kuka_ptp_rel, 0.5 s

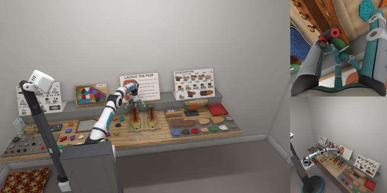R joints 24 61 45 3 74 -29, 732 -287 122, 2 4 -100, 100 8 3, 4, tips 0 -10 131, 103 -33 138, 8 10 133, -6 6 133, -101 -33 138. Torso joints 693. Base. Camera -833 -279 1203, 85 -6 -53, -10 -99 -5

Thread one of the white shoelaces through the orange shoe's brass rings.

PTP_REL {A1 0.02, A2 -0.29, A3 0.18, A4 0.01, A5 0.10, A6 -0.01}
GRIP(15.5)
SET_thumb({thumb_x 0.0, thumb_y -3.9, thumb_z 1.5})
SET_index({index_x 4.1, index_y -1.9, index_z -2.7})
SET_ring({ring_x 0.5, ring_y -0.6, ring_z -2.6})
SET_little({little_x -2.1, little_y 0.4, little_z -1.5})
